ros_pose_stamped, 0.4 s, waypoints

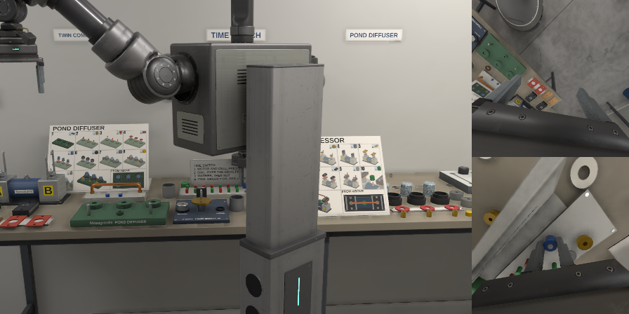R 476 -388 41, 0 0 -100, -93 -37 0, 26. L 417 477 480, 0 0 -100, 0 100 0, 110. Base. Camera -899 822 587, 74 -63 -23, -64 -77 0
right_pose: {position: {x: 0.4755, y: -0.3877, z: 0.0414}, orientation: {x: -0.828, y: 0.561, z: -0.001, w: 0.000}}
right_gripper: {position: 0.0255}
left_pose: {position: {x: 0.4173, y: 0.4769, z: 0.4803}, orientation: {x: 0.000, y: -1.000, z: 0.000, w: 0.000}}
left_gripper: {position: 0.1100}
base: {forward: 0.0000, left: 0.0000, turn_left: 0.000}

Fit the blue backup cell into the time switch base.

right_pose: {position: {x: 0.4749, y: -0.3870, z: 0.0523}, orientation: {x: -0.828, y: 0.561, z: -0.001, w: 0.000}}
right_gripper: {position: 0.0005}
left_pose: {position: {x: 0.4172, y: 0.4769, z: 0.4804}, orientation: {x: 0.000, y: -1.000, z: 0.000, w: 0.000}}
base: {forward: -0.0001, left: 0.0000, turn_left: 0.000}
